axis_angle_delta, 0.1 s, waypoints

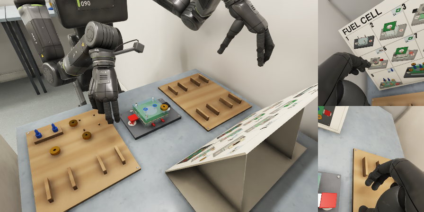R 484 -126 77, 0 1 -100, 90 -45 0, 36, tips 15 21 124, 24 73 125, 6 73 125, -10 40 66, -21 39 59. L 618 225 234, 0 -1 -100, -94 -33 0, 96, tips 15 12 123, 21 -106 124, 4 -106 125, -13 -107 122, -28 -105 102. Base. Camera 889 -249 446, -63 45 -64, 56 83 3

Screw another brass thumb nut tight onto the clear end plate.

right position: -0.7 -3.1 -0.5; rotation: -0.30 0.08 0.95 0.8; gripper: 3.7; thumb: 0.0 0.0 0.0; index: 0.0 0.0 0.0; middle: -0.1 0.0 0.0; ring: 0.0 0.0 0.0; little: 0.1 0.0 -0.1
left position: 0.0 0.0 0.0; thumb: 0.0 0.0 0.0; index: 0.0 0.0 0.0; middle: 0.0 0.0 0.1; ring: 0.0 0.1 0.0; little: 0.0 0.0 0.0
base: 0.0 0.0 0.0
